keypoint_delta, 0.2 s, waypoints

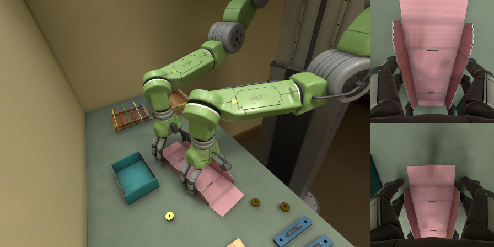R -102 471 489, 4 100 -4, 78 0 62, 111, tips 18 -63 147, 18 64 147, -18 63 147, -18 -64 147. L -4 468 362, -6 99 8, -78 0 -62, 104, tips 18 61 148, 18 -60 148, -18 -59 148, -18 59 148. Base. Camera 491, -7 59 80, 99 13 0

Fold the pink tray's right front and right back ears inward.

R500500500511500509488500491t500506500i500490500m500489500r500511500 L500500500503500503496500497t500499500i500502500m500503501r500496501 B500500500
